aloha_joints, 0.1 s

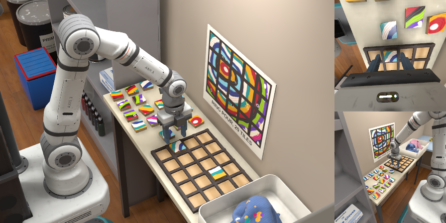R joints 8 10 128 -7 42 -93, 440 -69 856, 0 -8 -100, 100 0 0, 56. Torso joints 372. Camera -172 -1079 2057, 37 64 -68, 87 -50 0
[0.136, 0.179, 2.232, -0.115, 0.725, -1.617, 0.51, 0.372]

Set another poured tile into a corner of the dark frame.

[0.053, 0.180, 2.244, -0.028, 0.713, -1.634, 0.51, 0.372]
